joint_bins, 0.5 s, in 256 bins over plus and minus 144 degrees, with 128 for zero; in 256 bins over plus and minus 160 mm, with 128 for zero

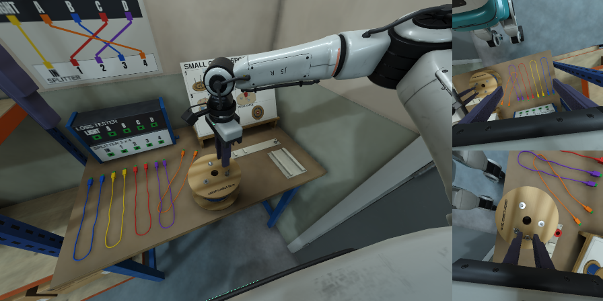R joints 109 26 -109 97 -75 78 -35, 461 -102 143, 1 -1 -100, 98 20 1, 27. L joints 153 41 -120 96 -45 102 -133, 380 231 405, 0 0 -100, 0 100 0, 128. Torso joints 368. Base. Camera 147 -22 519, 67 -19 -72, -28 -96 0

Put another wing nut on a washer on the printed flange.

128 121 132 130 128 129 117 33 128 128 128 128 128 128 128 255 128 128 128 128
